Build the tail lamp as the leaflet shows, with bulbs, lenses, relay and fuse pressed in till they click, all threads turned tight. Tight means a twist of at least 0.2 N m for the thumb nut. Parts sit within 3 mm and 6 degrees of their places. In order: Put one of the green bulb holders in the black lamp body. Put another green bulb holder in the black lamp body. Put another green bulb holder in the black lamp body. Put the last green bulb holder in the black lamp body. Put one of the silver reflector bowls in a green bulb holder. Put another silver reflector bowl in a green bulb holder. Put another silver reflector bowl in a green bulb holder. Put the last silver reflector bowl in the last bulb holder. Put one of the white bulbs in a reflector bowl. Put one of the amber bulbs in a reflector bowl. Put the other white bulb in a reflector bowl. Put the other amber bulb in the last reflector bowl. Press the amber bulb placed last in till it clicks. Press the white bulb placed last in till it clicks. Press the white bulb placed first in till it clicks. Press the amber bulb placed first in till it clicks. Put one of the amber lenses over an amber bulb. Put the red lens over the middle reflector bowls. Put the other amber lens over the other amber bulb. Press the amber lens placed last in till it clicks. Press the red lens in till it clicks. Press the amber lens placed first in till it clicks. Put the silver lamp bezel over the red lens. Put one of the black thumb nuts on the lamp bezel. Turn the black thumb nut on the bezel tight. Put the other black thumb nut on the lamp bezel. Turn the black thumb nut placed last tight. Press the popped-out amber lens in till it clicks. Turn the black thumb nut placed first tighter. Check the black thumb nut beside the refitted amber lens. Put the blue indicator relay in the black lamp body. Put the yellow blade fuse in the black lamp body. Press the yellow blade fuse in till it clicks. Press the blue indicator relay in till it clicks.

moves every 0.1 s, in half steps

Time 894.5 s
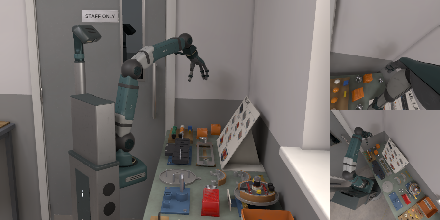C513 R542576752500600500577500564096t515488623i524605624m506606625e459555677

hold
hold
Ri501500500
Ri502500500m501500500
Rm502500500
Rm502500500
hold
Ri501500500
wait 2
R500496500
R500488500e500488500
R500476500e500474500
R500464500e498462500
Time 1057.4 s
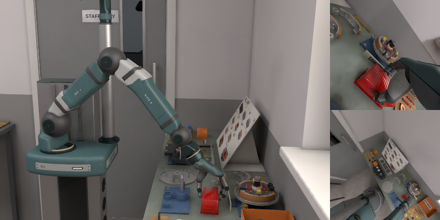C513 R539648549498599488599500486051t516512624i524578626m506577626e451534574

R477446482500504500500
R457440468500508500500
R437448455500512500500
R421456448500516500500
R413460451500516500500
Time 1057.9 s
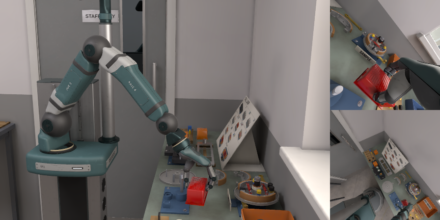C513 R524635540497599489597500476051t516512624i524577626m506577626e438524574

R408460456500516500500
R405462462502516500500
R404464468502516500500
R403464472500516502500
R405466476500516502500
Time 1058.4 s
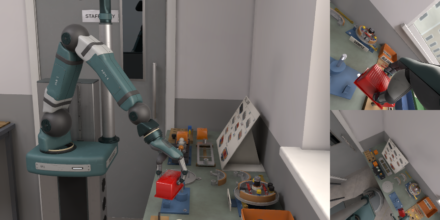C513 R500625532496599490593500462051t516512624i524577626m506577626e419515577

R414470480500514500500
R432478484500512500500
R453484490500508502500
R473490493502504502500
R487496496
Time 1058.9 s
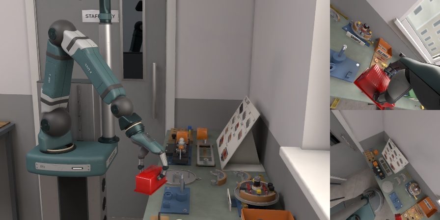C513 R487621529495599490589500455051t516512624i524577626m506577626e407511582

hold
R498500498500500500500
hold
B498500500
B492500500
B483500500
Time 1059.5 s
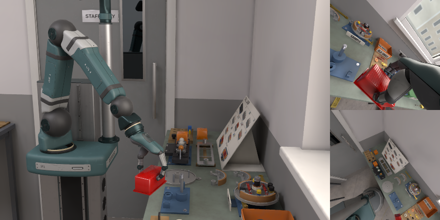C513 R487621530495599490589500455051t516512624i524577626m506577626e407511584

B473500500
B463500500
B455500500
B448500500
B443500500
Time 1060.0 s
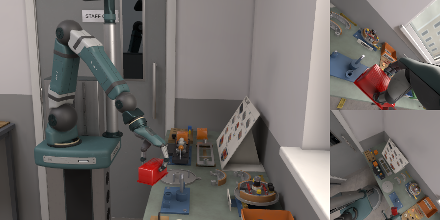C513 R489621550495599490589500455051t516512624i524577626m506577626e408511604

B437500500
B433500501
B429500501
B428500500
B428500500
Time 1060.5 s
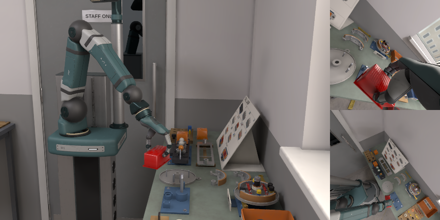C513 R492621585495599490589500455051t516512624i524577626m506577626e411511639

B428500500
B431500501
B434500500
B439500500
B444500500
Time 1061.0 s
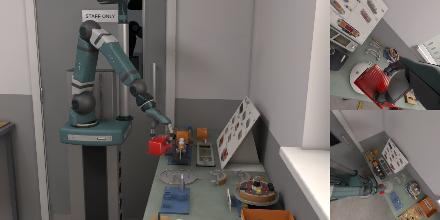C513 R495621621495599490589500455051t516512624i524577626m506577626e414511674

B452500500
B459500500
B468500500
R500500498 B477500501
B486500500
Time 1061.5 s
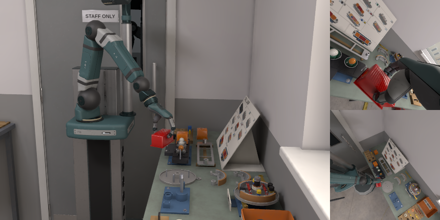C513 R496621641495599490589500455051t516512624i524577626m506577626e416511694

B494500502
B499500511
B501500528
R502500502 B501500545
B500500559
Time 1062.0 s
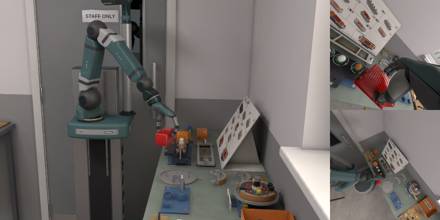C513 R502621648496599490592500462051t516512624i524577626m506577626e418511696

B500500567
B500500571
B500500569
B500500563
B500500552
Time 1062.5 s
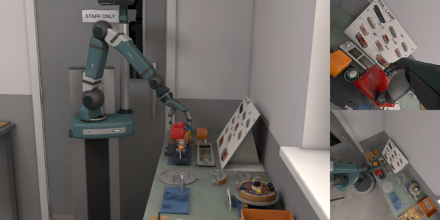C513 R516621674498599489599500485051t516512624i524577626m506577626e423511700

B500500537
B500500519
hold
R498500498
hold
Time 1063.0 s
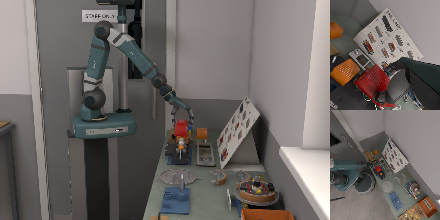C513 R519621682499599489600500492051t516512624i524577626m506577626e424511701

R500498500
hold
hold
R500498500
R500490500t500521497i500491498m499488496
R500486502
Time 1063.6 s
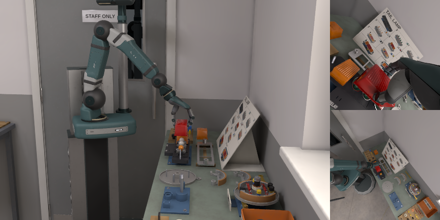C513 R519620682499599489600500492051t516512624i524577626m506577626e424511701

R501496504
R503512507500498500500
R503530507
R501540506
R500536502
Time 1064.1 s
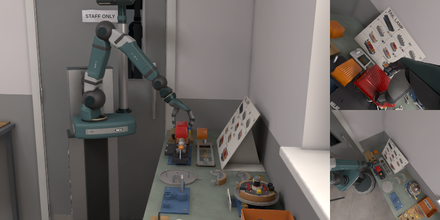C513 R519624683499599489600500493051t515512624i524577625m506577625e427512701

R500526500
R500512500500500500500
R500504502
hold
hold
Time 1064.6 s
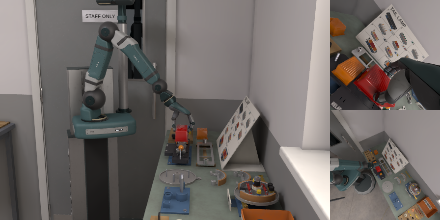C513 R519628684499599489600500493051t515512624i524577625m506577625e430513700

R500512498
R500526498
R500542498500502498500
R498550500
R498544500
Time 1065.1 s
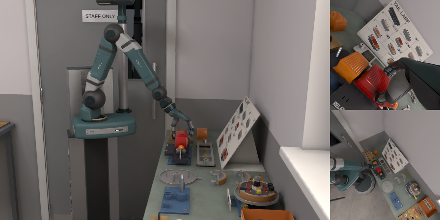C513 R519637683500599490600499492051t515512624i524577625m506577625e436515699

R500530500
R500516500
hold
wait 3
R500502500500500502500
R500504500
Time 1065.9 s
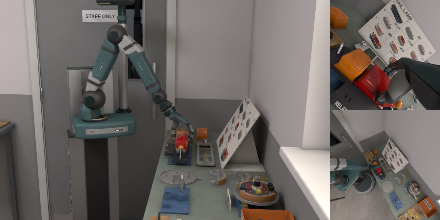C513 R519640683499599490600500492051t515512624i524577625m506577625e440516698

R500504500
R500502500
R502500500
R500500500
R496500499
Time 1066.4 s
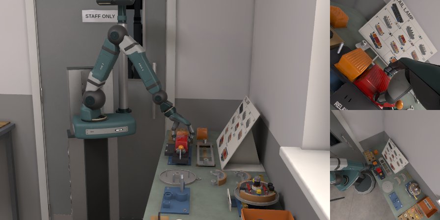C513 R520641683499599490600500493051t515512624i524577625m506577625e441516698

hold
R500500500
R500502500
R500502500
hold
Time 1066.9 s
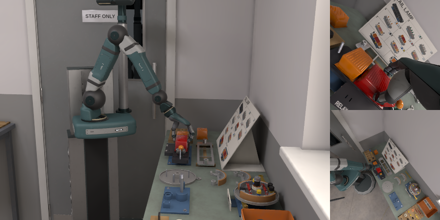C513 R519641683499599490600500493051t515512624i524577625m506577625e441516698

hold
Rt500511499i500495500m500494499
Rt499500500i500499500m500499500
Rt500498500i500502500m500502500
Rt500496500i500504500m500504500
Rt500491500i500511500m500511500
Ri499511500m500511500
Rt500497500i499507500m500508500
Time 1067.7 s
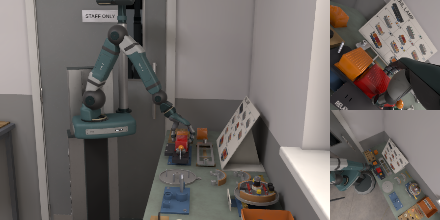C513 R519641683499599490600500492069t515503625i524587625m506587625e441516698

Rm500502500
R500492500
R500478500
R501466506
R505458517502500498500
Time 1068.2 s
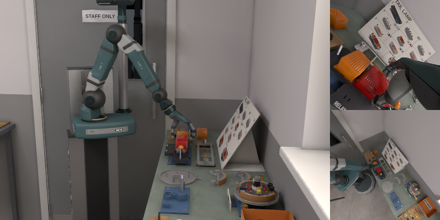C513 R519638684499599490600500493071t515504624i524590625m506589625e438515699

R516464537506498499500
R530482564509496497500
R539498584511494498500
R543502594512494498500
R544504601514496498500
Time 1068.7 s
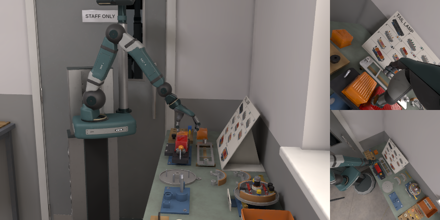C513 R527633700501600497600499496071t515504624i524590625m506589625e439515703

R546504603516496499500
R546504603514498498500
R544504603514498498500
R544504603516498499500
R544504603516500499500
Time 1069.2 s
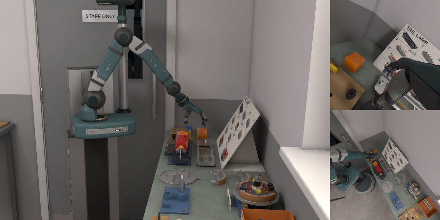C513 R539634726501599511600499498071t515504624i524590625m506589625e448519710

R546504603516500501500
R544504603514500500500
R539510594514500500500
R533522581512502500500
R525530559510502500500
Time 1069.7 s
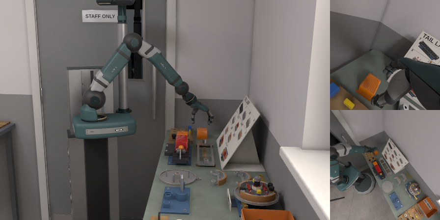C513 R550637751500597523600500498071t515504624i524590625m506589625e458527718

R513532533
R504524513
hold
R500502500500500500500
hold
hold
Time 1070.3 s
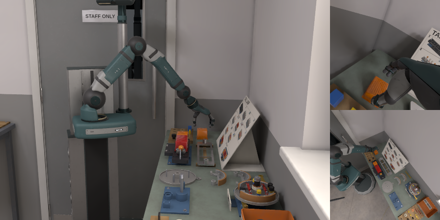C513 R552642755500597525600500497071t515504624i524590625m506589625e462530721

R498508500
R498518500
R498530500
R500538500
R500534500
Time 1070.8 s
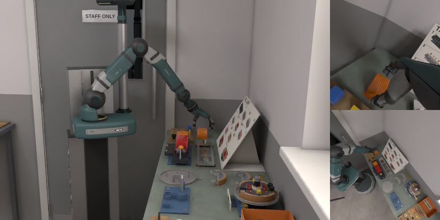C513 R552647755500597525600500497071t515504624i524590625m506589625e465533722

R500522500
R498510500
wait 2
R500500500
Rt500505500i500495500m500495500
hold
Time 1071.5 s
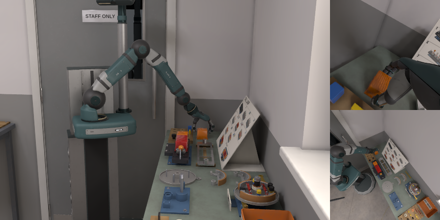C513 R551651755500597525600500497069t515505624i524589625m506588625e466534722

Rt500505500i500495500m500495500
Rt500504500i500495500m500495500
Rt500504500i500495500m500495500
Rt500504500i500495500m500495500
Rt500504500i500495500m500495500
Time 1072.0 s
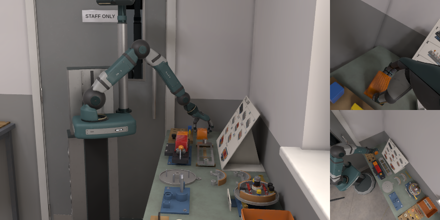C513 R551651755500597525600500497055t516511624i524581625m506580625e466534722

Rt500499500i500495500m501500500
Rt500504500i500499500m500498500
Rt500513499i500496500m500495499
Rt501521497i499493499m500491498
Rt501521497i499491499
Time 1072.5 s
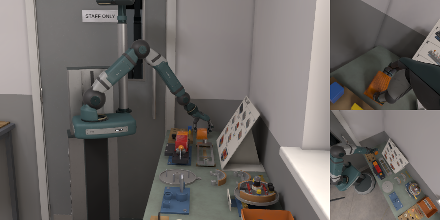C513 R551651755500597525600500497051t515513624i524579626m507579625e466534722

R500496500t501521497i499489498m500488497
R498484502
R493466503
R477448514500496500500
R459436528500492500500
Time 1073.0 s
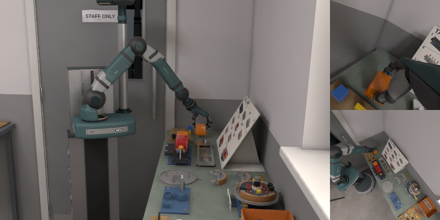C513 R548643757500597525600500499051t515513624i524578625m507579625e462531722

R438432542500488500500
R425436550500484500500
R417442557498482500500
R417444559500482500500
R422448556500482500500
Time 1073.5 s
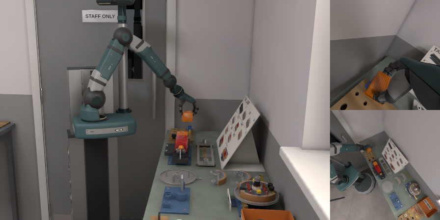C513 R529627770497597524599499513051t515513624i524578625m507579625e444519721

R431456549500484500500
R447468540500488502500
R465478527500492502500
R483488515
R493496507500498500500
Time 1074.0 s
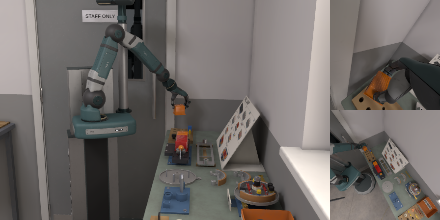C513 R519621777495597524598500521051t515513624i524578625m507579625e435515720

hold
hold
B500500499
B500500491
B500500476
R500500498t502521497 B500500458
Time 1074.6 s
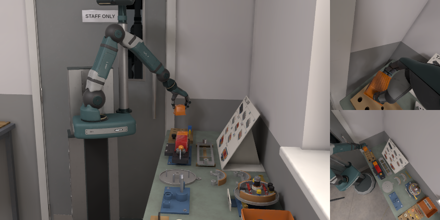C513 R521621774496597524598500519051t515513624i524578625m507579625e435515719

B500500444
R500500498 B500500435
B500500430
B500500430
B500500435
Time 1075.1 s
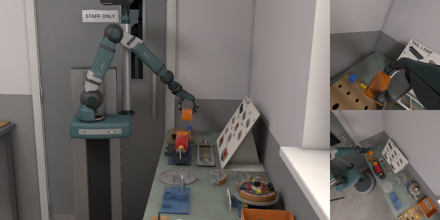C513 R530621745501597524600500496051t516513624i524578625m507578625e434515712

B500500446
B500500460
B500500477
B502500492
R500500502 B509500501
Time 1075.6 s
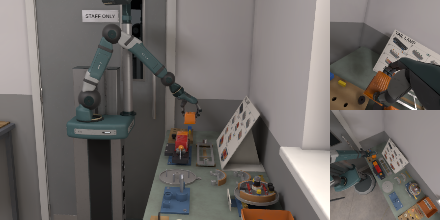C513 R532621729505597524599499483051t516513624i524578625m507578625e433515708

B521500502
B533500501
B544500500
B552500500
B559500500
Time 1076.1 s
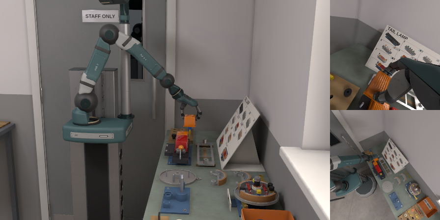C513 R531621712504597524599500484051t516513624i524578625m507578625e432515690

B564500500
B568500500
B569500500
B568500500
B564500500
